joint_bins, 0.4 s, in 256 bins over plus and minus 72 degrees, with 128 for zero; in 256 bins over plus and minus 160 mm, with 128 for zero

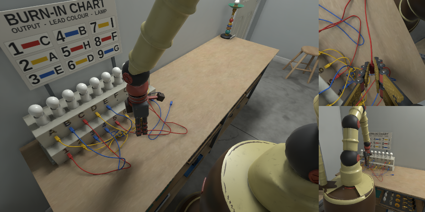R joints 7 14 26 109 1 30 -50, 506 -57 148, 0 1 -100, -67 74 1, 12. Torso joints 221. Base. Camera 279 290 688, 28 -66 -70, -91 -41 2

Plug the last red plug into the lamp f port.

137 146 121 104 127 142 178 0 128 128 128 128
